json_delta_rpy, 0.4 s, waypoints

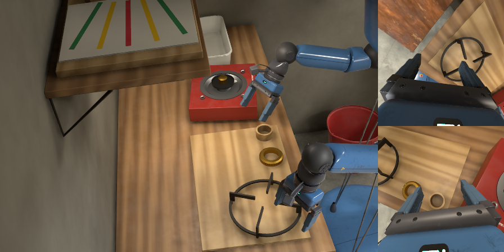R 472 -216 123, 60 19 -78, 32 -95 1, 93. L 532 256 148, 22 -8 -97, 38 -91 16, 94. Base. Camera 921 1078 1291, -12 -74 -66, -96 25 -10

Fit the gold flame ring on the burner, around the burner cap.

{"right": {"position": {"x": -21.6, "y": 125.4, "z": -46.3}, "rotation": {"roll": 1.4, "pitch": -1.6, "yaw": 15.1}, "grip": 1.00}, "left": {"position": {"x": 0.2, "y": -0.1, "z": 0.1}}, "base": {"forward": 0.0, "left": 0.1, "turn_left": 0.0}}
